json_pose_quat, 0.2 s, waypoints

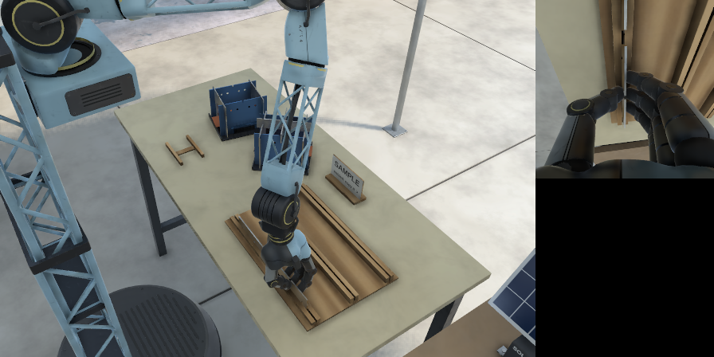R 365 -425 898, 13 -7 -99, 99 -8 13, 0, tips 0 -11 175, 30 7 178, 0 8 178, -30 10 178. Camera -106 -1020 1940, 41 61 -67, 83 -56 0
{"arm": {"position": [0.365, -0.425, 0.898], "rotation": [0.070, 0.734, 0.675, 0.022], "gripper": 0.000, "thumb": [0.000, -0.011, 0.175], "index": [0.030, 0.007, 0.178], "middle": [0.000, 0.008, 0.178], "ring": [-0.030, 0.010, 0.178]}}

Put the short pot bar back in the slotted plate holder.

{"arm": {"position": [0.365, -0.426, 0.895], "rotation": [0.064, 0.735, 0.675, 0.027], "thumb": [0.000, 0.013, 0.163], "index": [0.030, -0.009, 0.170], "middle": [0.000, -0.007, 0.171], "ring": [-0.030, -0.004, 0.172]}}
